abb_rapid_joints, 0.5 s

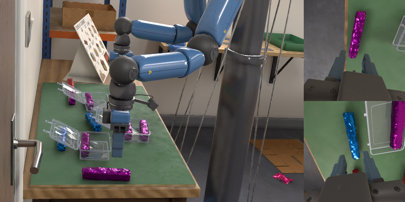R joints 3 -20 117 0 -97 -83, 311 -227 106, 0 1 -100, 98 -17 0, 38. L joints 23 22 70 0 -92 -41, 529 402 105, 0 0 -100, -31 -95 0, 38. Torso joints 815. Base. Camera 937 1492 639, -39 -86 -32, -92 38 10
T_ROB_R: MoveAbsJ [3.2,-20.0,117.2,0.4,-97.2,-83.1], vmax, fine, tool0;
T_ROB_R: g_MoveTo 38.2;
T_ROB_L: MoveAbsJ [22.6,21.6,70.1,0.1,-91.8,-40.9], vmax, fine, tool0;
T_ROB_L: g_MoveTo 38.0;
Set_torso [815.2];
Set_base [0.0,0.0,0.0];

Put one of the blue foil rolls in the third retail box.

T_ROB_R: MoveAbsJ [0.6,-19.7,113.9,0.0,-94.1,-80.0], vmax, fine, tool0;
T_ROB_R: g_MoveTo 35.2;
T_ROB_L: MoveAbsJ [22.6,21.7,70.1,0.1,-91.8,-40.9], vmax, fine, tool0;
